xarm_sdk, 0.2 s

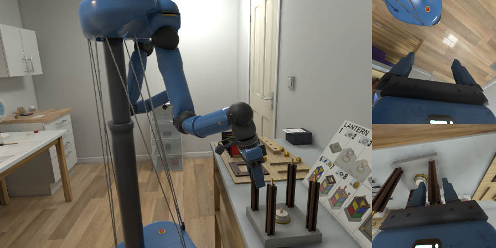R 213 -679 139, 25 -7 -97, 28 96 0, 42. L 271 244 110, 0 0 -100, 0 100 0, 94. Base. Camera -248 -1283 512, 34 91 -24, 93 -36 -5
right.set_servo_cartesian([213.0, -679.0, 138.7, 179.8, 14.8, 163.7])
right.set_gripper_position(384)
left.set_servo_cartesian([270.8, 243.9, 110.2, -179.9, 0.1, 179.7])
left.set_gripper_position(850)
base.move(0.0, 0.0, 0.0)

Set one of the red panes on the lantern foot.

right.set_servo_cartesian([188.9, -671.0, 143.4, 179.8, 14.8, 163.7])
right.set_gripper_position(240)
left.set_servo_cartesian([270.9, 244.0, 110.2, -179.9, 0.1, 179.7])
base.move(0.1, 0.0, 0.0)
